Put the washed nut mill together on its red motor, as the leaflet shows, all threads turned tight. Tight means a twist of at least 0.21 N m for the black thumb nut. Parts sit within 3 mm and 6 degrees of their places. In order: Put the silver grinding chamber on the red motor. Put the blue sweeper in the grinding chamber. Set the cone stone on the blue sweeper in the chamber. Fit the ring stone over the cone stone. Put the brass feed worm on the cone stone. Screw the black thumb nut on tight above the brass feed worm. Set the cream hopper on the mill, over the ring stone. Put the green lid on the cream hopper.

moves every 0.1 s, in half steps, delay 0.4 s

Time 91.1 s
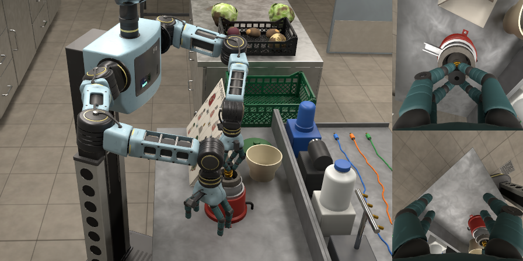C533 R512738509500600500420500559090t518447631i519553631m481553631r481447631e437675524 L534765608500600500595500531003t519508630i519489630m481488631r481511630e537689682

L498500505500666500500i501505498m501506498r501495498
L498500505500666500500i501505498m501506498r501495498
L498500505500666500500i501504498m501505498r501495498
L499500507500666500500i501504499m501505499r501494499
L499500507499666498500i501504499m501505499r501494499e500492496
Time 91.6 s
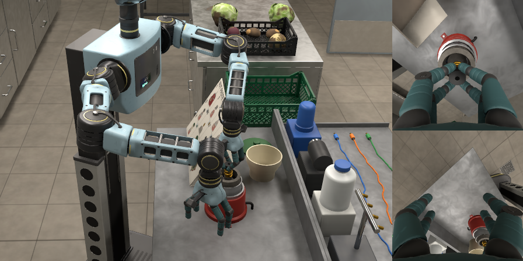C533 R512738509500600500420500559090t518447631i519553631m481553631r481447631e437675524 L534765608500600500572500431003t519509630i519489630m481489630r481511630e537689682

L498500505499666498500i501504499m501505499r501494498
L498500505500666500500
L498500505502666499500
L498500505502666499500
L498500505500664500500
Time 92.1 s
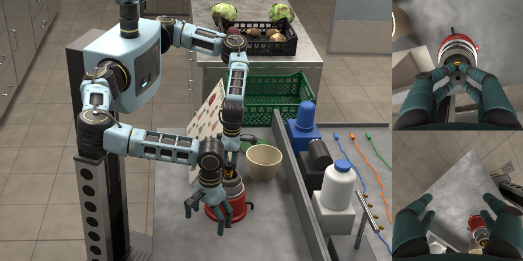C533 R512738509500600500420500559090t518447631i519553631m481553631r481447631e437675524 L533765608500600500472500404003t519509631i519490630m481490630r481512631e537688682

L498500505500664500500
L499500507500666500500
L499500507500666500500
L499500507502666499500
L501500506502666499500
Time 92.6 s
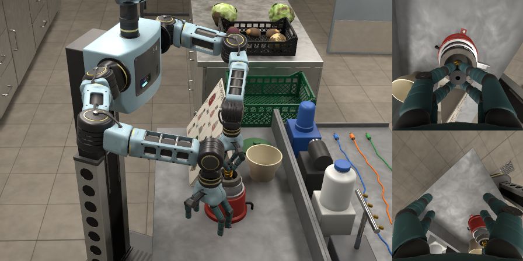C533 R512738509500600500420500559090t518447631i519553631m481553631r481447631e437675524 L533765608500600500402500480003t519509631i519490631m481490631r481511631e537687681

L501500506502666499500
L501500506500658500500
L500500504500616500500
L500500504500570500500
hold
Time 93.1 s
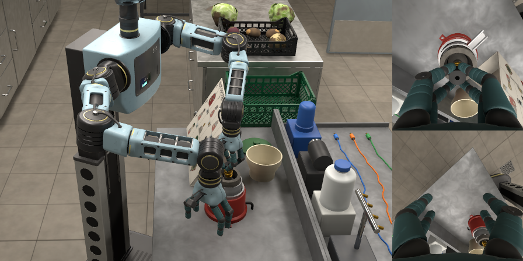C533 R512738509500600500420500559090t518447631i519553631m481553631r481447631e437675524 L533765608501600500437500578003t519508630i519489631m481490631r481511630e537686681

hold
hold
hold
L500500504500498500500m500505498
L500500504500494500500t499501500i500502499m500502499r500499499
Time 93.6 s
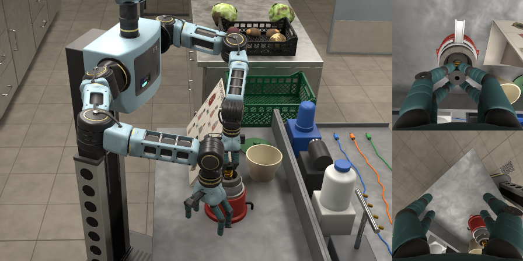C533 R512738509500600500420500559090t518447631i519553631m481553631r481447631e437675524 L533765608500600500494500600003t519508630i519489631m481489631r481511630e537686681

L500500504500486500500t499507500i500496499m500495499r500505500
L500500504500472500500t499511501i500492500m500491500r500509501
L500500504500434500500t500511501i500491501r500509501
L499500503500392500500t500508501i500492501m500492501r500507501e498496492
L499498503500360500500t500503500i500494500m500497500
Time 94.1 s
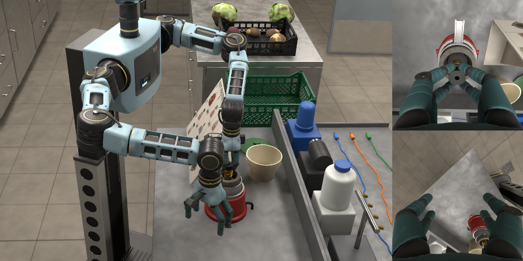C533 R512738509500600500420500559090t518447631i519553631m481553631r481447631e437675524 L533765608500600500492500600005t519510630i519488631m481488631r481511630e537686681

L498498501500342500500i500498500m500499500r500501500
L497498504500336500500i500501500
L497500504500334500500
L497500504499334498500
L499500503499334498500
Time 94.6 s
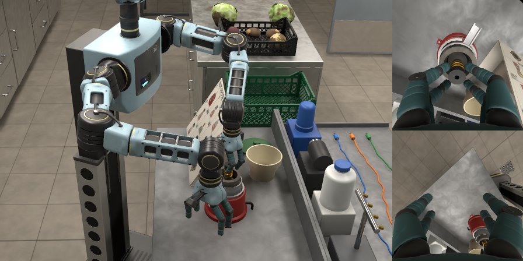C533 R512738509500600500420500559090t518447631i519553631m481553631r481447631e437675524 L534766608500600500440500580026t519521631i519478631m481479631r481520631e537686681

L499498503499332498500
L499498503497332499500
L499498503498332501500
L497498504498334501500
L497500504500334500500
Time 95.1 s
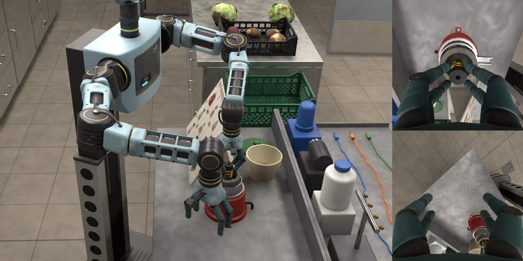C533 R512738509500600500420500559090t518447631i519553631m481553631r481447631e437675524 L534766608500600501401500483024t518520631i519480631m481480631r481520631e537687681

L497500504500334500500
L498500501500332500500e499500498
L498498501500332500500
L499498503500332500500
L499498503500334500500
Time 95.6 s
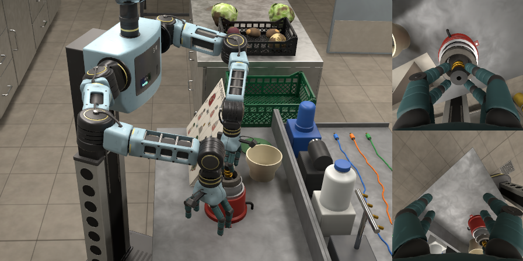C533 R512738509500600500420500559090t518447631i519553631m481553631r481447631e437675524 L534766608500600500471500404024t518520631i519480631m481480631r481520631e537688682

L499498503500334500500
L499500503500334500500
L497500504500332500500
L497500504500332500500
L497498504500332500500
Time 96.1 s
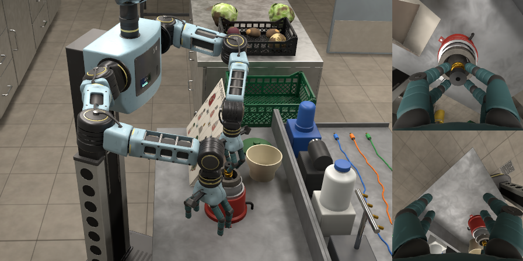C533 R512738509500600500420500559090t518447631i519553631m481553631r481447631e437675524 L534766608500600500573500431024t518520631i519480631m481480631r481520631e537688682

L499498503500332500500
L499498503500334500500
L499500503500342500500
L499500503499382498500
hold
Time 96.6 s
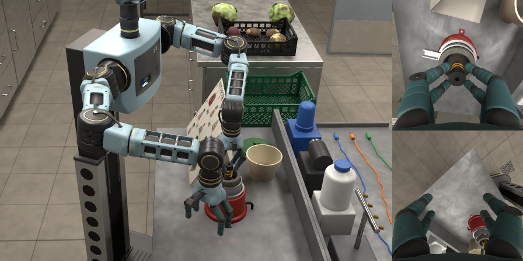C533 R512738509500600500420500559090t518447631i519553631m481553631r481447631e437675524 L533766608500600500589500545024t518520631i519480631m481480631r481520631e537690682

hold
hold
L499498503500496500500
hold
hold
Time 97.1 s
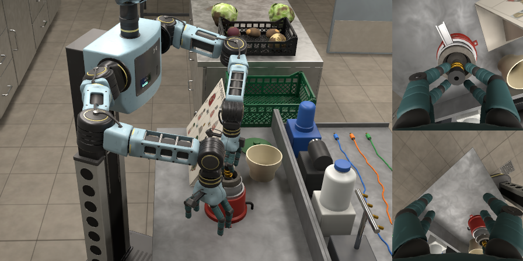C533 R512738509500600500420500559090t518447631i519553631m481553631r481447631e437675524 L534766608501600500538499592024t518520631i519480631m481480631r481520631e537691682

L497498504498504501500t500495500i500505500m500505500r500495500
L497498504498508501500
L497498504500516500500t500495500i500505500r500495500
L499500503500530500500t500495500i500505500m500505500r500495500
L499500503500570500500t500496499i500506498m500505498r500494498
L499500503500610500500t500488494i500520491m500519491r500481491e500488496
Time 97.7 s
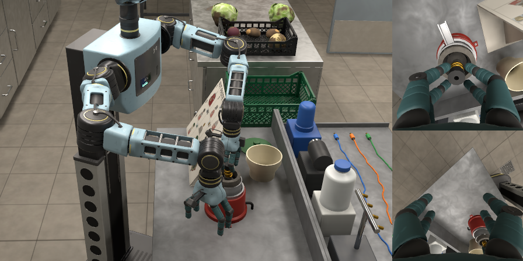C533 R512738509500600500420500559090t518447631i519553631m481553631r481447631e437675524 L534766608501600500536499593023t518520631i519481631m481480631r481519631e537691682

L499500503500642500500t500479489i500532481m500532482r500469481
L498498505500656500500t500485493i500524487m500523488r500478488
L498496505500664500500i500523487m500522488r500478488
L498496505500666500500i500522488m500520489r500480489
L498496505502666499500t499491496i500520489m500519490r500481490
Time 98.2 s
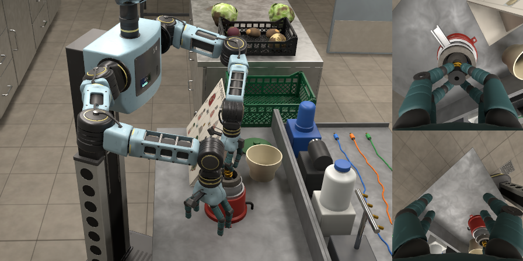C533 R512738509500600500420500559090t518447631i519553631m481553631r481447631e437675524 L534766608500600500562500578008t519511630i519488630m481488630r481511630e537691682

L498496505499666498500t499492496i500519490m500517491r500482491
L498496505499668498500t499493497i500517491m500516492r500483492
L499496507500668500500i500516492m500515493r500484492
L499498507502668499500t499494497m500514493r500485492
L499498507502666499500t499494497i500515493m500513494r500485493
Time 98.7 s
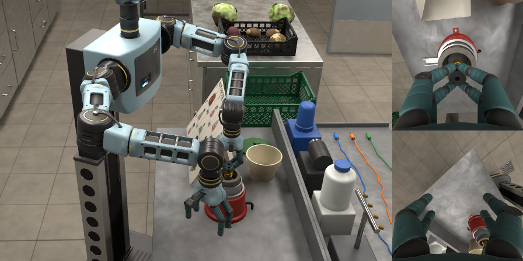C533 R512738509500600500420500559090t518447631i519553631m481553631r481447631e437675524 L533766608500600500599500484000t519507628i519491629m481491629r481509629e537689682

L499498507499666498500i500514493r500486493
L501498506500666500500
L500498504500668500500r500485493
L500498504500668500500
L500498504500668500500i500515492m500514493r500484492
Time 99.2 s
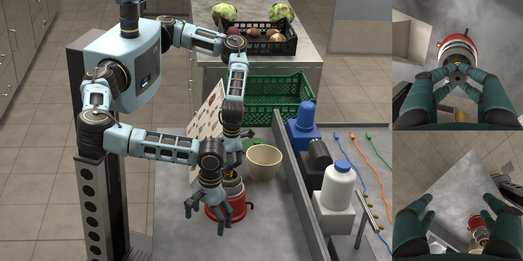C533 R512738509500600500420500559090t518447631i519553631m481553631r481447631e437675524 L533766608500600500530500405001t519508629i519491629m481491629r481510630e537688682

L498498505500666500500
L498498505500666500500
L498498505500666500500
L498498505500668500500
L498498505499668498500e500490496
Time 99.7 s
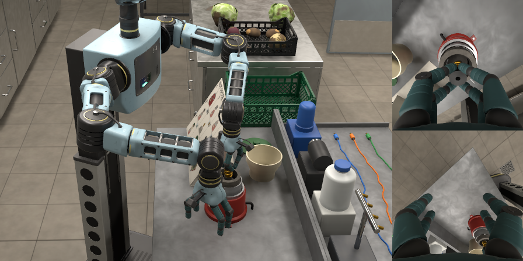C533 R512738509500600500420500559090t518447631i519553631m481553631r481447631e437675524 L533766608500600500428500431001t519509629i519491629m481491629r481510630e537688681

L499498507499668498500
L499498507500666500500
L499498507502666499500t499492497i500516492r500483492
L499498507502658499500m500515493
L499498507500618500500
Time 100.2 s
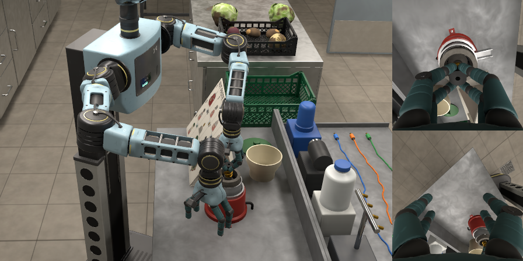C533 R512738509500600500420500559090t518447631i519553631m481553631r481447631e437675524 L533766608500600500406500533001t519509629i519491629m481491629r481510629e537687681

L501498506500570500500m500514493r500484492
Lt499494497i500514493m500513493r500486493
L500498504t499496498i500512494m500511495r500488495
Lt499497499i500511495m500510496r500490496
Li500511495m500509496
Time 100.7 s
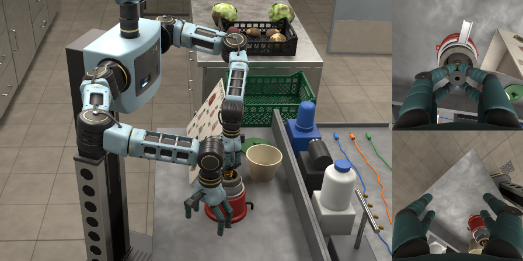C533 R512738509500600500420500559090t518447631i519553631m481553631r481447631e437675524 L533766608500600500487500599001t519508629i519490630m481491629r481509629e537686681

Li500510496r500491496
L500498504500496500500t499500500i500506498m500505498r500495498
L500498504500492500500t499507501i500497500m500496500r500504500
L500498504500486500500t499511502i500491501m500491501r500510501
L500498504500472500500t500511502i500490501m500490501r500511501
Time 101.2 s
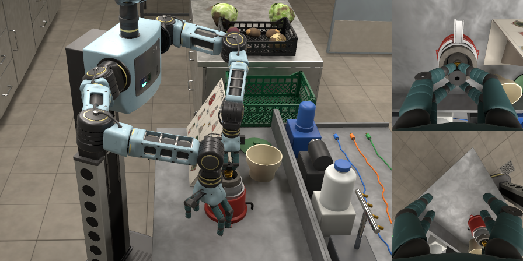C533 R512738509500600500420500559090t518447631i519553631m481553631r481447631e437675524 L533766608500600500495500600002t519508629i519490630m481490630r481509630e537686681

L500498504500434500500t500509502i500491501m500490502r500510502
L497500504500392500500t500503501i500494501m500495501r500504501
L497500504500358500500i500498500m500499500
L497500504499342498500i500501500
L497498504499336498500
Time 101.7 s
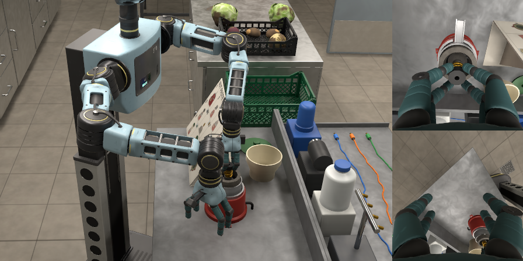C533 R512738509500600500420500559090t518447631i519553631m481553631r481447631e437675524 L534766608500600500489500599018t518518631i519483631m481484630r481516630e537686681

L499498503499334498500
L499498503498332501500t500499499
L499498503498332501500e500502500
L499498503498332501500
L497498504499334498500
